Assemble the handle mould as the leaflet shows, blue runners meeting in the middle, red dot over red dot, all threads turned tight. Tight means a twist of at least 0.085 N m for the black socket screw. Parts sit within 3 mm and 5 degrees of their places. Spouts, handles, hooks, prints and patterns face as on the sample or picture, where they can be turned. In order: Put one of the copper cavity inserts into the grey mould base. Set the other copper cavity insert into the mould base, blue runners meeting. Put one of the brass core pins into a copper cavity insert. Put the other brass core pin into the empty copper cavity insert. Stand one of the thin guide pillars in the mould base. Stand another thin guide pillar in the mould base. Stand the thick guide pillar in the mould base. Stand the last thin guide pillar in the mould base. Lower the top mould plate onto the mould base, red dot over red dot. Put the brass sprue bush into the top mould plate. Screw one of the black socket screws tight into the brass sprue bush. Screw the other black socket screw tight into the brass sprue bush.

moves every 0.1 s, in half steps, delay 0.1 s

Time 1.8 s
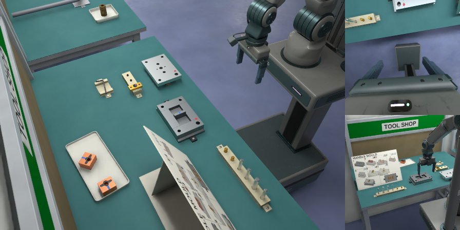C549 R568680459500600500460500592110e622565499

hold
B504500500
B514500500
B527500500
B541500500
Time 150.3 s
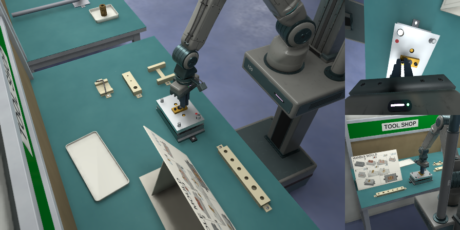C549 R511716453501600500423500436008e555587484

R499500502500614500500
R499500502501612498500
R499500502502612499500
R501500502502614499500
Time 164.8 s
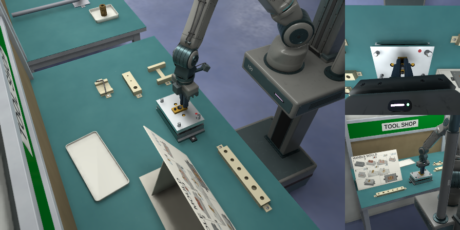C549 R511716454500600500554500416008e549591497

hold
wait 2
R500500500501546498500
R502500501501594498500
R500500500501616498500
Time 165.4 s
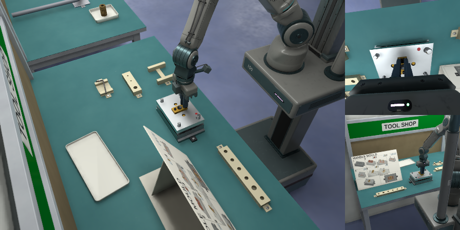C549 R511716454501600499535499406008e549590496

R500500500501616498500e521488452
R500500500502616499500
R500500500502616499500
R499500502502616499500
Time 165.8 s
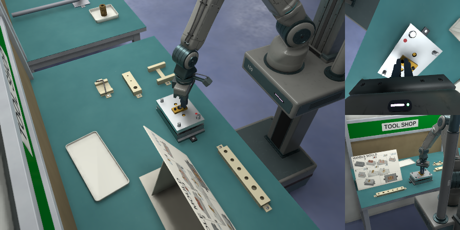C549 R511716454500600500453500412008e553588487

R501500502500618500500
R501500502500618500500
R501500502501616498500
R500500500501616498500
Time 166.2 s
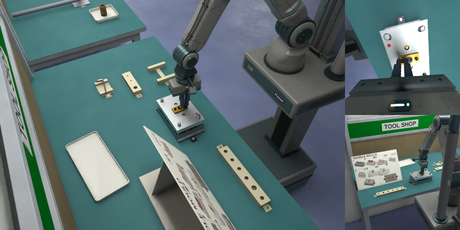C549 R511716454500600499403500476008e557586479

R500500500501616498500
R500500500502616499500
R500500500501616498500
R500500500501616498500
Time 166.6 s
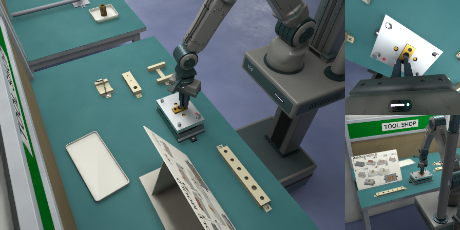C549 R510716454500600500417500556008e560586471

R502500501501616498500
R502500501501616498500e518508455
R502500501501616498500
R500500500501616498500
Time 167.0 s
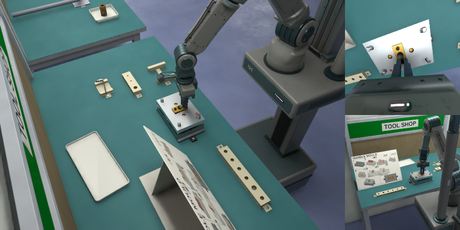C549 R510716454500600500486500599008e563587463

R500500500501616498500
R500500500502616499500
R500500500502616501500
R500500500502616501500
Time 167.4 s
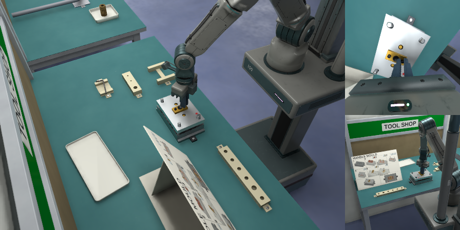C549 R510716454501600500564500577008e567590455

R500500500500618500500
R500500500500618500500e518522453
R500500500501616498500
R500500500501616498500
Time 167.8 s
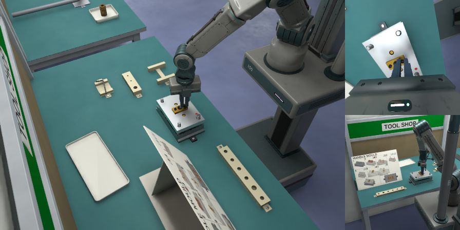C549 R510716454500600500600500503008e571593446

R499500502501616498500
R499500502502616499500
R500500500502614499500
R500500500502600501500e516530461
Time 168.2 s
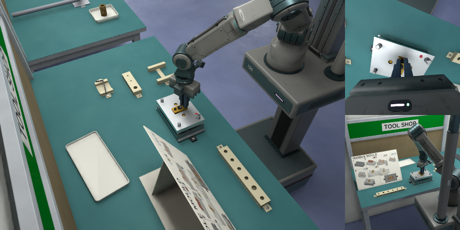C549 R510716454501600500570499428008e574599437

R500500500502578501500
R499500502500546500500
R499500502500518500500
hold
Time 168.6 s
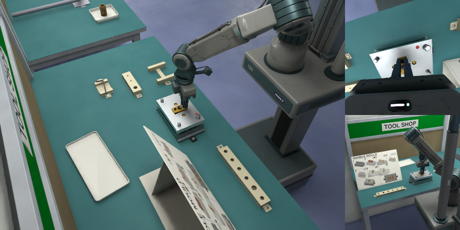C549 R510715453500600500530499405008e576603432

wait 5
R499500502
hold
hold
R499500502500518500500
R499500502500538500500
R499500502502556501500
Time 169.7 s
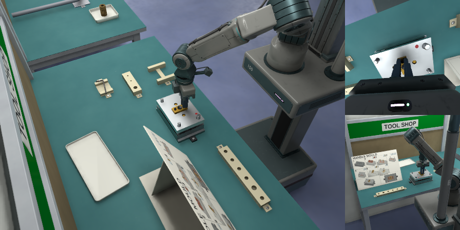C549 R510715454500600499522499403008e576603431

R499500502502562499500
R499500502500544500500
R499500502500520500500
hold
